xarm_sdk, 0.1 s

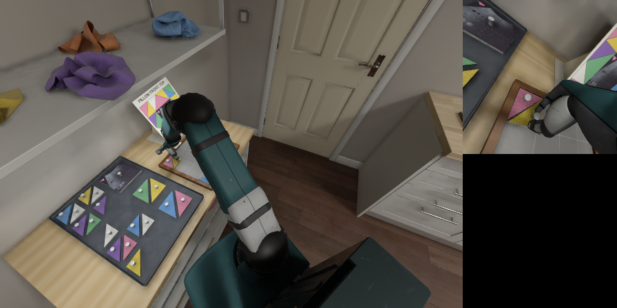R 656 30 41, -23 -8 -97, 96 13 -24, 9, tips 15 29 124, 16 62 125, 6 44 71. Base. Camera 4 129 769, 54 -37 -76, -56 -83 0
arm.set_servo_cartesian([656.3, 29.6, 40.7, -165.9, 2.8, 98.4])
arm.set_gripper_position(76)
arm.move_thumb(14.8, 29.2, 124.4)
arm.move_index(15.7, 62.2, 125.3)
arm.move_middle(6.4, 43.6, 71.4)
base.move(0.0, 0.0, 0.0)

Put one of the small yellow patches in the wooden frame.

arm.set_servo_cartesian([656.3, 29.6, 45.6, -165.8, 2.8, 98.4])
arm.set_gripper_position(97)
arm.move_thumb(14.9, 28.7, 124.5)
arm.move_index(14.7, 66.2, 125.3)
arm.move_middle(6.3, 43.5, 71.2)
